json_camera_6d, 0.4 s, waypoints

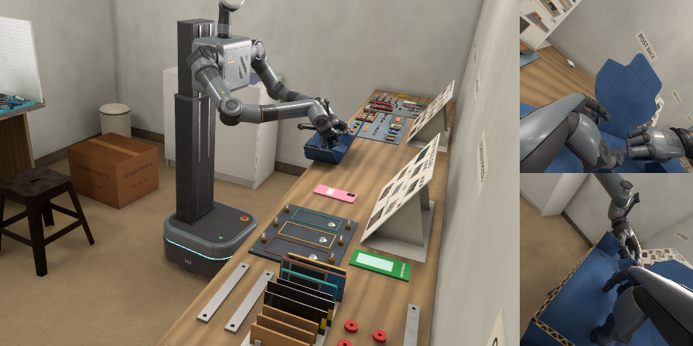R 306 -90 1951, 18 92 34, 48 -38 79, 42, tips 15 7 124, 27 86 125, 6 44 74, -13 40 66. L 357 -187 2053, -37 51 -77, -93 -27 26, 35, tips 20 -11 123, 27 -82 125, 6 -44 75, -13 -40 67. Base. Camera 1574, 7 -90 -43
{"right": {"position": [0.306, -0.090, 1.951], "rotation": [-0.862, -0.021, 0.507, 0.475, -0.383, 0.792], "gripper": 0.042, "thumb": [0.015, 0.007, 0.124], "index": [0.027, 0.086, 0.125], "middle": [0.006, 0.044, 0.074], "ring": [-0.013, 0.040, 0.066]}, "left": {"position": [0.357, -0.187, 2.053], "rotation": [0.075, -0.814, -0.576, -0.925, -0.272, 0.264], "gripper": 0.035, "thumb": [0.020, -0.011, 0.123], "index": [0.027, -0.082, 0.125], "middle": [0.006, -0.044, 0.075], "ring": [-0.013, -0.040, 0.067]}, "base": [0.000, 0.000, 0.000]}

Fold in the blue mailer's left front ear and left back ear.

{"right": {"position": [0.304, -0.076, 1.955], "rotation": [-0.866, -0.034, 0.498, 0.474, -0.373, 0.798], "gripper": 0.044, "thumb": [0.017, 0.005, 0.124], "index": [0.027, 0.088, 0.126], "middle": [0.006, 0.044, 0.074], "ring": [-0.013, 0.040, 0.065]}, "left": {"position": [0.354, -0.174, 2.058], "rotation": [0.108, -0.798, -0.593, -0.920, -0.307, 0.245], "gripper": 0.031, "thumb": [0.017, -0.017, 0.124], "index": [0.027, -0.077, 0.125], "middle": [0.006, -0.044, 0.074], "ring": [-0.013, -0.040, 0.066]}, "base": [0.000, 0.000, 0.000]}
